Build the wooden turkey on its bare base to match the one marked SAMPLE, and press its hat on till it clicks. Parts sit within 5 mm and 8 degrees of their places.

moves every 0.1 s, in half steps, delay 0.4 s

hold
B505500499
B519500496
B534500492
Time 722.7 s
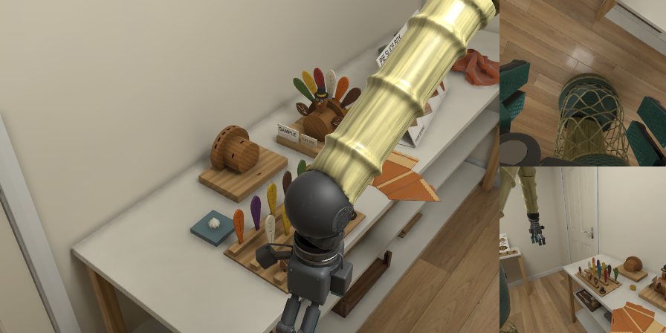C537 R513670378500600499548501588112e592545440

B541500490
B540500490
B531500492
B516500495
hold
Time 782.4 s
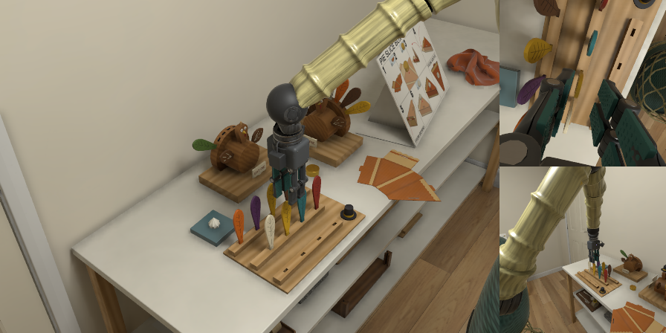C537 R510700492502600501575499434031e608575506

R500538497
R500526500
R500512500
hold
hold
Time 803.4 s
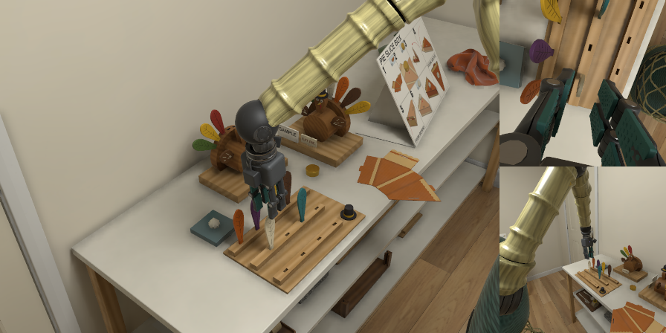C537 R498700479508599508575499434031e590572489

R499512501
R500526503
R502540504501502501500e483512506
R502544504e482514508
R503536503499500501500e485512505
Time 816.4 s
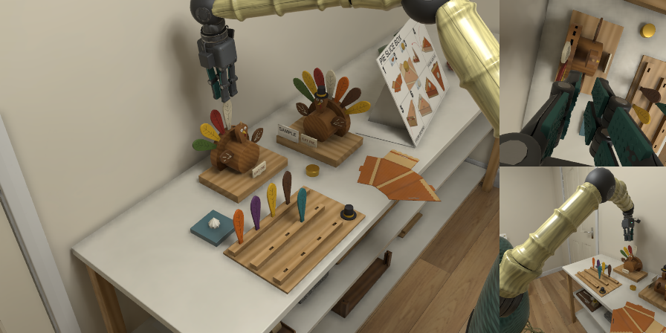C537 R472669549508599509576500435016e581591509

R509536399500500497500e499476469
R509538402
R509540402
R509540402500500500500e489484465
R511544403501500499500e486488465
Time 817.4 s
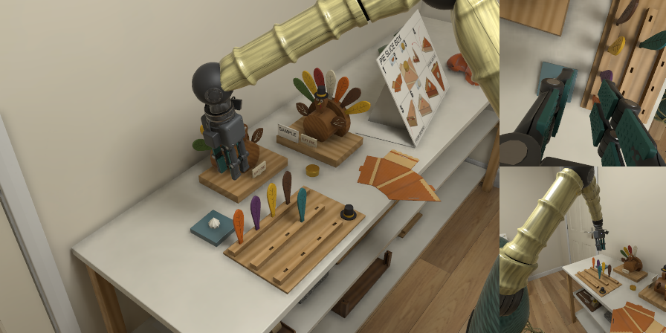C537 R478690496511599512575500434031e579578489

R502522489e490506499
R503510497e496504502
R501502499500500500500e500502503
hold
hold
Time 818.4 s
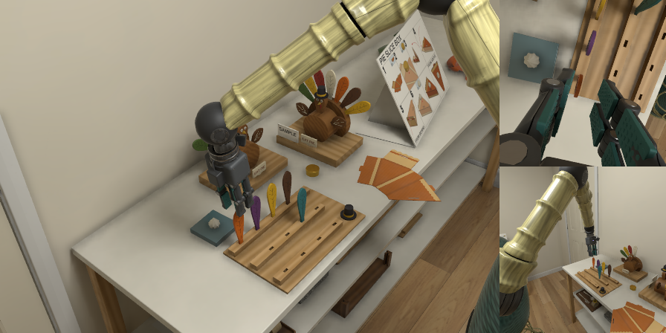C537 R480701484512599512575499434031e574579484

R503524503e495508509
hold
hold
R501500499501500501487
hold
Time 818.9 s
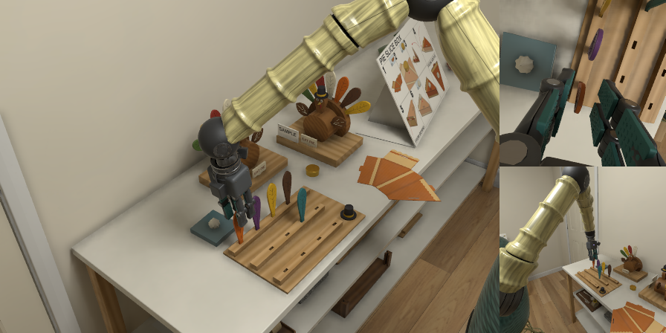C537 R480711485512599512575499434031e571582486

R500500500500500500500
hold
hold
R501500499500500500482
hold
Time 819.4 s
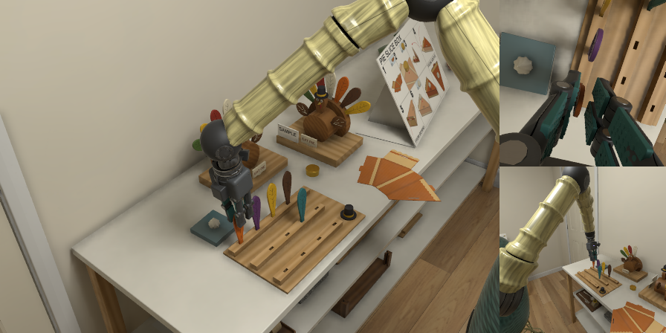C537 R481711485511599512575500434018e571582485

hold
hold
hold
hold
R500480500
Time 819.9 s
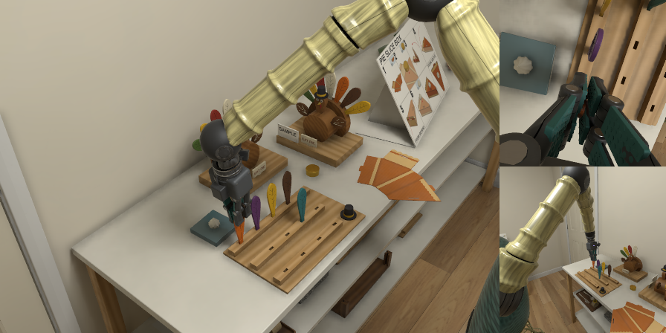C537 R481711485511599512575500434004e571582485

R500458500
R500432500e530478500
R500412503e541474503
R502402515499500501500e547474505
R501398528e550476511
R503402544496500502500
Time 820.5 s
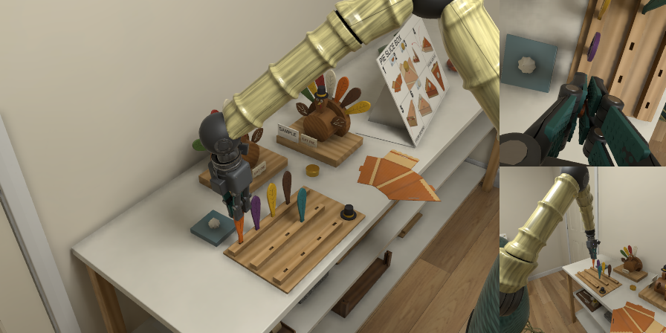C537 R481703485511599512575500434004e574579485

R505410556494500503500
R508422570494500503500e547498535
R508428579496500504500e541504541
R509438587496500504500e535510544
R507446592496500504500e531512543
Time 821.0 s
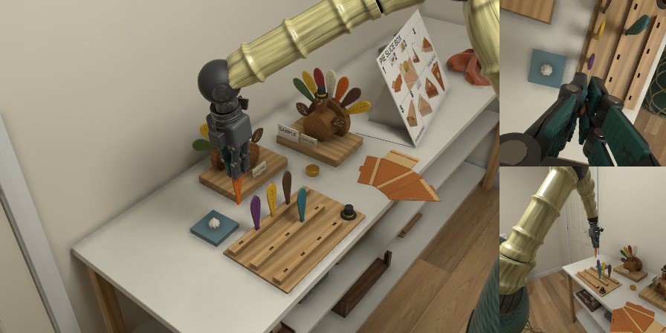C537 R481677495509599509575500434004e588573489

R509452596494500503500e527518544
R508458597493500504500e523520543
R508464600495500506500e521524545
R509468602495500506500e517526543
R511470603495500506500e511530543
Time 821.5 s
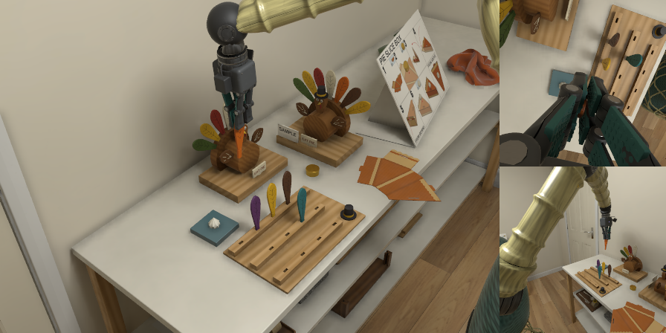C537 R483660518505600504575499434004e598576501

R509476604495500506500e507532542
R508482606495500506500e501536542
R507486607495500506500e494540541
R507492607495500506500e490544540
R506498604495500506500e486548539
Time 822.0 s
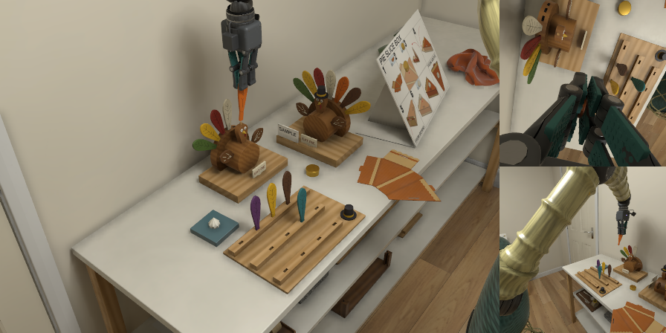C537 R486652546499600498576499434004e601584513

R504508602495500506500e479552538
R500520593495500506500e474554533
R495536567496500504500e478548529
R489554539499500504500
R482574505500500503500
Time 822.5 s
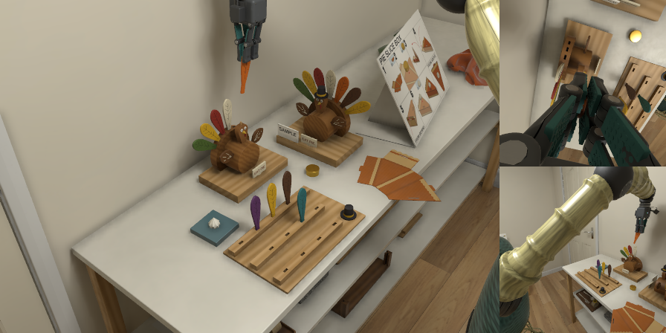C537 R487650575494599491576499435004e598597524

R481586482
R481582477
R484570479e499516510
R490552485
R493536490
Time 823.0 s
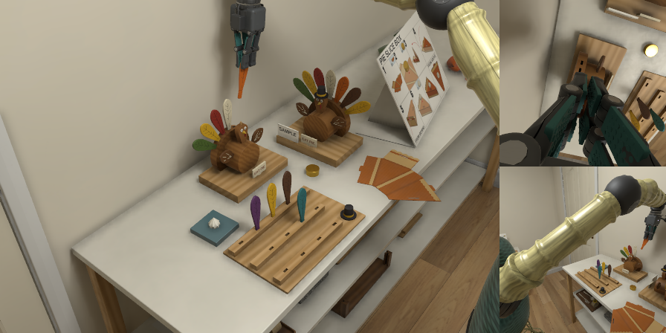C537 R484667583491599488576499435004e594606530

R496514493
hold
hold
hold
R500500500
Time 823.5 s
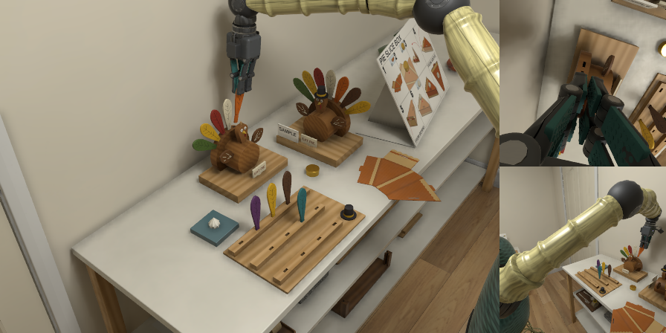C537 R481680580491599488576499435004e593609531

R499504499
R498506496
R497508494
R497508497
R497510497
R497510497
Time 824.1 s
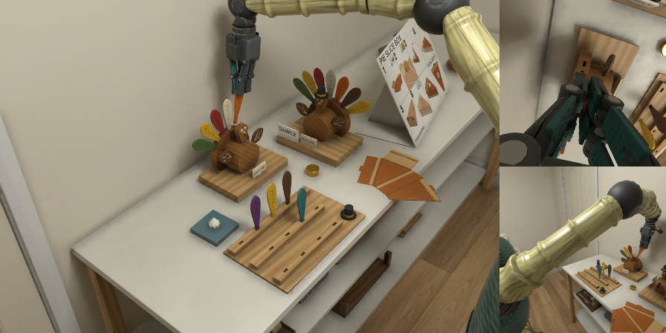C537 R481680580491599488576500435004e593609531

R498510496
R498514496
R497512497
R497510497
R498510496
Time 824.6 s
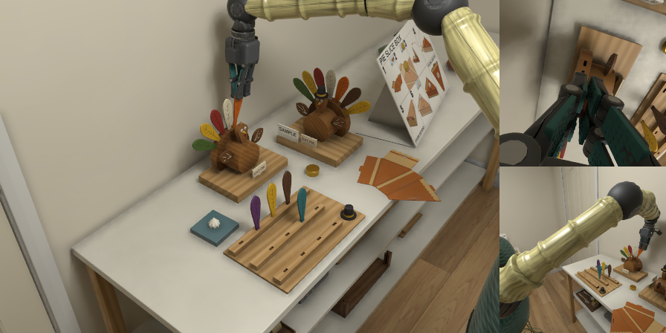C537 R481682579490599488576500435004e592609531

R498510496
R500510497
R497510497
R499506499
R499504499
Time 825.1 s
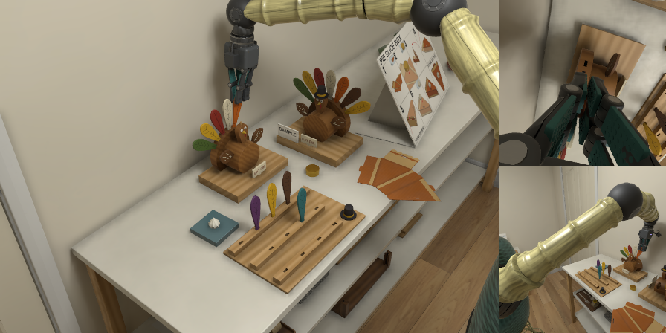C537 R480686578491599488576499435004e592610531

hold
hold
R500500500500500500500
hold
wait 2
R499500499500500500510
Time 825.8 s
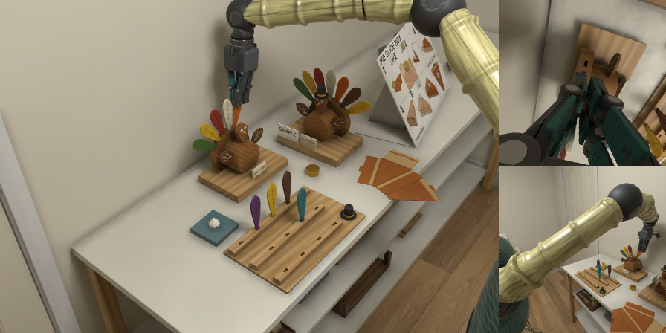C537 R480687578490599488576499435004e592610532

hold
hold
hold
R501492499
R503478500
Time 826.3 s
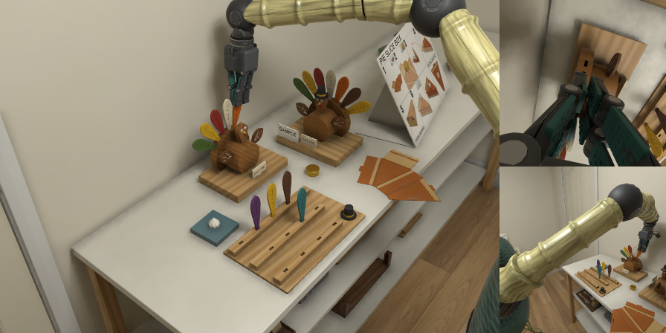C537 R480687578490599488576499435016e592611532

R503460503
R506438505
R509430503501500499500
R511436494504500498500e509474487
R515456478507500496500e516468485
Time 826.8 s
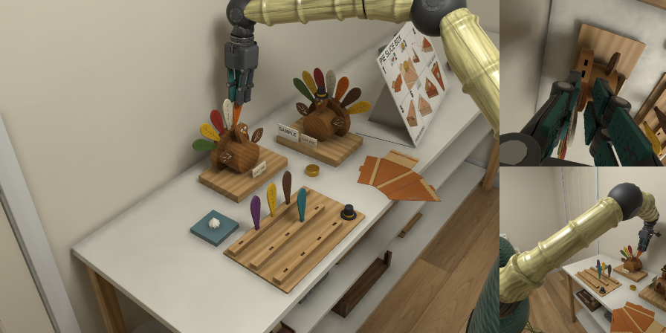C537 R480683579490599488576499435016e592609531

R525480452510500490500e526456478
R531500428512500487500
R534516411514500488500
R535526407514500488515
R536534408515500487500e518448457
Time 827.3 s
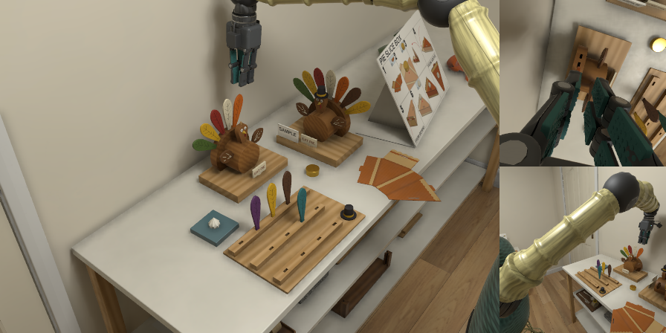C537 R484670574494600492576500435016e596601527

R535536410514500485500e508454456
R532540410512500487500e500458453
R532542413512500487500e493460449
R532544413512500487500e487464450
R534546414514502488500e481466447
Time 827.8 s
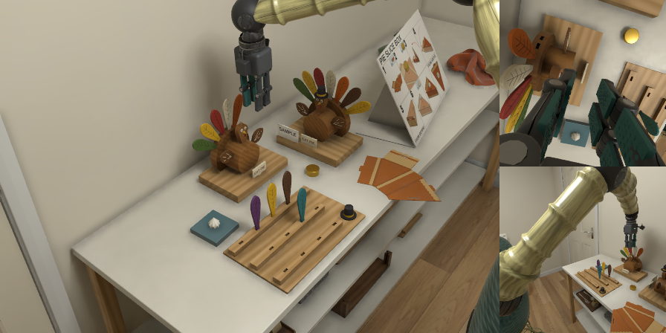C537 R494678550505600506576500434031e602586515

R532548415514502488500e475470444
R531548422511500488500
R527548435510500490500
R523542455508500491500
R516532477
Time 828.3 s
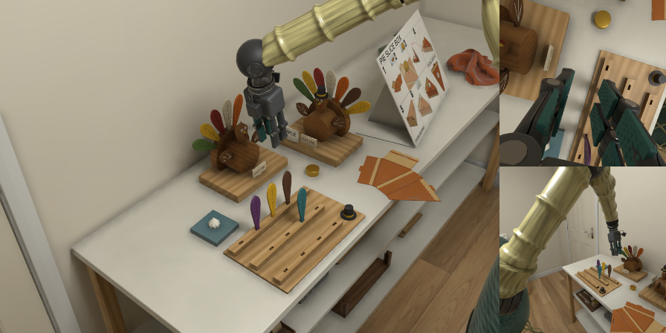C537 R503690527516597519575500434031e598576501

R510522493
R504510501500500500500
hold
hold
hold
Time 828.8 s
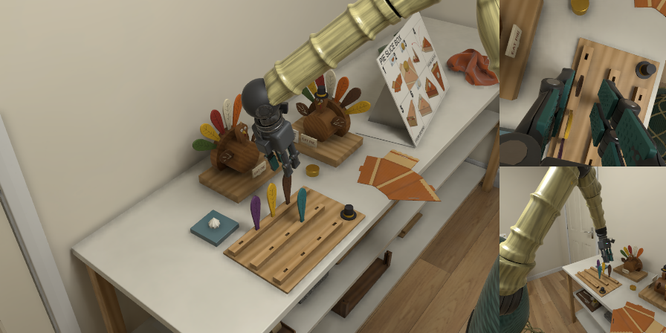C537 R509700517522594525575500434031e592573492

R503512503e496508510
R504524507499500499500e492512514
R507538510e488516513
R509544511e486516512
R509536508e488512510
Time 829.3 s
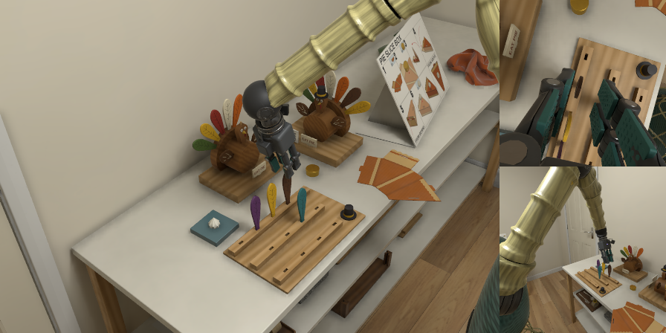C537 R509701518522594525575500434031e591574493

R506522505e493508507
R503510503e497504503
Re499502501
hold
R500500497500500500487
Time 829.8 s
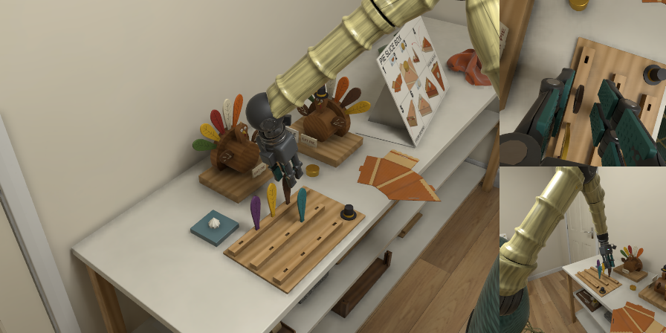C537 R511710520523594524575499434031e588577496

hold
hold
R500498500
R500498500500500500482
hold
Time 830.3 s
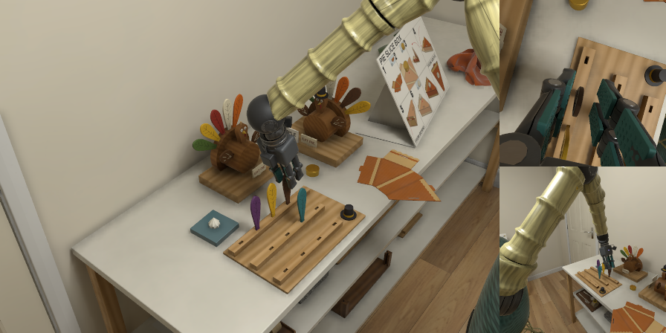C537 R511711520523594524575499434018e588577496

hold
hold
hold
hold
R500480500
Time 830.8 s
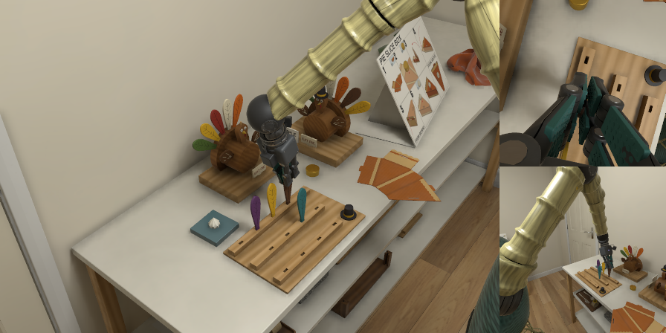C537 R511711520523594524575499434004e588577496

R500460500
R499440504e534484499
R499430516497500503500e546486510
R496428543492500506500e556496533
R493434570488500510500
R490442589485500513500
R489450597485500513500e553532569
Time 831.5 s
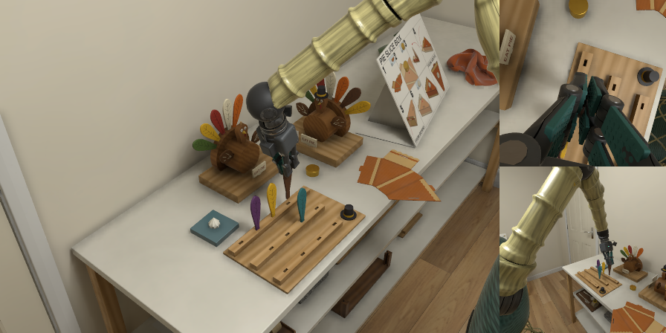C537 R511699522522595524575499434004e595574496

R488454598485500513500e546540571
R488458601484500515500e538542565
R487462602484500515500e529546560
R485464601485500516500e520550557
R484470602485500516500e509554555
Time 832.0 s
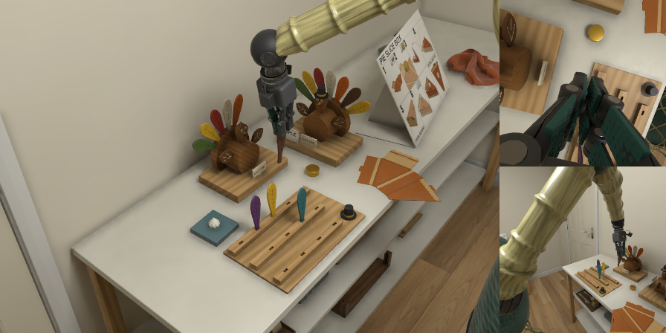C537 R508684544511599510575499434004e610580512

R480474604484500515500e499558554
R477482604482500516500e485566554
R471492601484500518500e473570549
R463510586484500518500e463574542
R458526565485500516500e456572535
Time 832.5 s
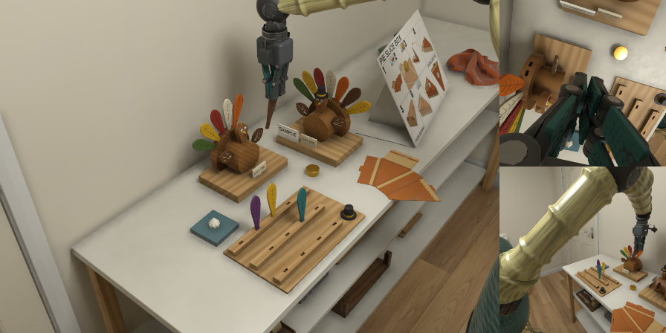C537 R503674572497600494575499434004e614594528

R456546530489500512500e463556523
R460554499493500507500e474538514
R470546483e485522508
R481528482e493508502
R492514488
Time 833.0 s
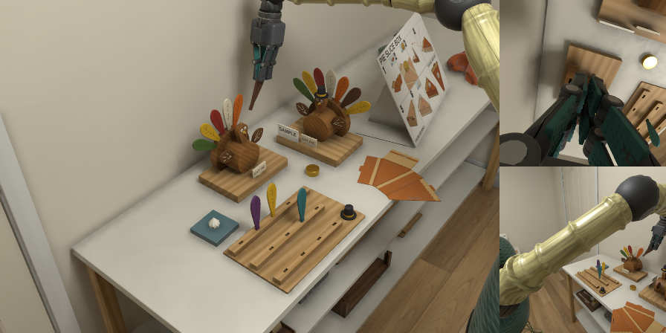C537 R494678593483596479576499435004e604612538

hold
hold
hold
hold
hold
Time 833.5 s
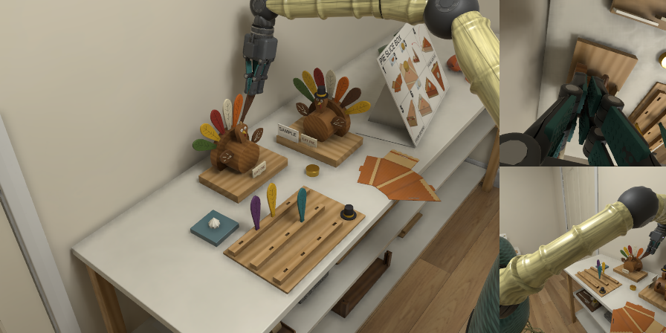C537 R490685590482596478576499435004e602615539

R497500497
R496504496
R496506493
R496506493
R496506493
R496506493
R497506494
R497506494
